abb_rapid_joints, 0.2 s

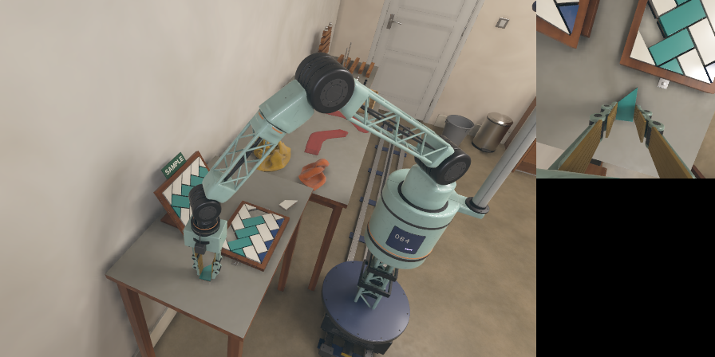R joints 49 55 89 0 36 121, 602 -653 31, 0 0 -100, -18 98 0, 41. Torso joints 227. Base. Camera 1214 -274 1084, -73 -23 -65, -38 92 10
MoveAbsJ [48.7,55.4,89.3,-0.1,35.5,121.2], vmax, fine, tool0;
g_MoveTo 41.3;
Set_torso [226.9];
Set_base [0.0,0.0,0.0];

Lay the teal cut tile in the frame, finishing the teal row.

MoveAbsJ [48.8,54.1,89.5,-0.1,36.6,121.1], vmax, fine, tool0;
g_MoveTo 35.6;
Set_base [-0.1,0.0,0.0];
